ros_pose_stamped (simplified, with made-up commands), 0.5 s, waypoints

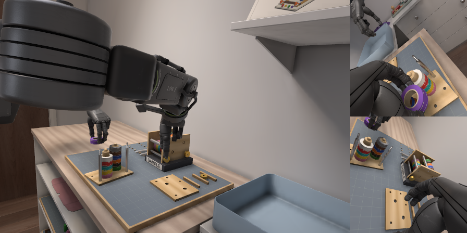R 410 -324 191, 0 0 -100, 62 79 0, 53, tips 13 6 104, 20 72 105, 5 72 105, -8 34 56, -18 32 50. L 364 0 144, 1 0 -100, -12 99 0, 37, tips 12 -13 104, 20 -63 105, 5 -64 105, -8 -35 48, -18 -34 43. Base. Camera 19 -768 401, 67 71 -20, 73 -68 6
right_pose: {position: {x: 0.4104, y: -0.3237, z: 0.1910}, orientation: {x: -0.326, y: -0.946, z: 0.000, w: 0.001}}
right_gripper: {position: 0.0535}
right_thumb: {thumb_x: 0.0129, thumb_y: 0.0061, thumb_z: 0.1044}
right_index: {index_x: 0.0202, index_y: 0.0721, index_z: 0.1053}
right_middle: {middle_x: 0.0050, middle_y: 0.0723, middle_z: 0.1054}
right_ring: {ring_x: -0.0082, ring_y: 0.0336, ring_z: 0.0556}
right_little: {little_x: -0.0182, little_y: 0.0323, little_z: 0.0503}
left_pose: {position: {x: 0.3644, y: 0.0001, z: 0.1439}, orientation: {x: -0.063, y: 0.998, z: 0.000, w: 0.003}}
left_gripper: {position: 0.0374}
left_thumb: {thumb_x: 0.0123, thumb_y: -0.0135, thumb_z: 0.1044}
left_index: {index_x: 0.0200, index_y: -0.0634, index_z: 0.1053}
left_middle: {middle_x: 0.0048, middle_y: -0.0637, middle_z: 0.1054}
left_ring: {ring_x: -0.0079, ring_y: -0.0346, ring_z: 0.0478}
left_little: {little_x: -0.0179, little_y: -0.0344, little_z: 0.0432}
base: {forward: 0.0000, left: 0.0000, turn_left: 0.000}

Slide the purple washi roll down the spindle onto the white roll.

right_pose: {position: {x: 0.4107, y: -0.3243, z: 0.1907}, orientation: {x: -0.326, y: -0.946, z: -0.001, w: 0.002}}
right_gripper: {position: 0.0538}
right_thumb: {thumb_x: 0.0131, thumb_y: 0.0062, thumb_z: 0.1044}
right_index: {index_x: 0.0201, index_y: 0.0714, index_z: 0.1053}
right_middle: {middle_x: 0.0049, middle_y: 0.0724, middle_z: 0.1054}
right_ring: {ring_x: -0.0082, ring_y: 0.0337, ring_z: 0.0551}
right_little: {little_x: -0.0181, little_y: 0.0323, little_z: 0.0504}
left_pose: {position: {x: 0.3659, y: -0.0671, z: 0.1595}, orientation: {x: 0.029, y: 1.000, z: -0.003, w: 0.000}}
left_gripper: {position: 0.0226}
left_thumb: {thumb_x: 0.0128, thumb_y: -0.0260, thumb_z: 0.1025}
left_index: {index_x: 0.0197, index_y: -0.0567, index_z: 0.1045}
left_middle: {middle_x: 0.0047, middle_y: -0.0575, middle_z: 0.1041}
left_ring: {ring_x: -0.0089, ring_y: -0.0356, ring_z: 0.0468}
left_little: {little_x: -0.0180, little_y: -0.0354, little_z: 0.0422}
